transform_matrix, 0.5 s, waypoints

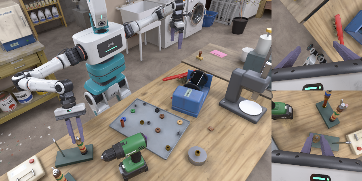R 481 -517 132, 42 -27 -87, -54 -84 0, 28. L 387 399 230, 0 0 -100, 83 -56 0, 128. Base. Camera 1075 -649 832, -58 51 -64, 71 70 -9
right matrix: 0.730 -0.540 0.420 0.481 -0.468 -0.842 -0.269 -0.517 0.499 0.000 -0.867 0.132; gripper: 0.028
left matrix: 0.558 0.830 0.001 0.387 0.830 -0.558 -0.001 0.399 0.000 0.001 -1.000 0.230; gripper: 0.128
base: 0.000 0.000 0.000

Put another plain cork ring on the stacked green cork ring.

right matrix: 0.730 -0.540 0.419 0.481 -0.469 -0.841 -0.269 -0.517 0.498 -0.001 -0.867 0.127; gripper: 0.040
